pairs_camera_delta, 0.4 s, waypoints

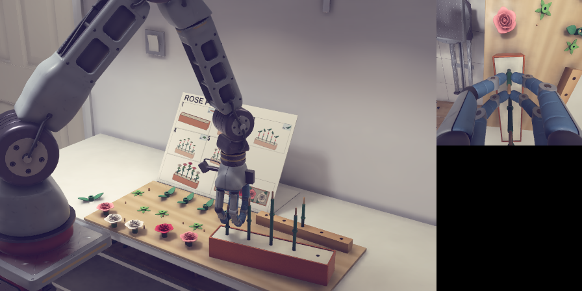R 36 177 1421, 1 93 37, 43 -33 84, 6, tips 18 -11 146, 18 11 146, -18 7 147, -18 -8 146. Base. Camera 802, 0 -93 -37

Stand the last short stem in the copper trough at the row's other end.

position x=+0 y=-16 z=-7 grip=+16 thumb thumb_x=+0 thumb_y=-9 thumb_z=+1 index index_x=+0 index_y=+8 index_z=+1 middle middle_x=+0 middle_y=+12 middle_z=+0 ring ring_x=+0 ring_y=-11 ring_z=+0 | base forward=+0 left=+0 turn_left=+0.0
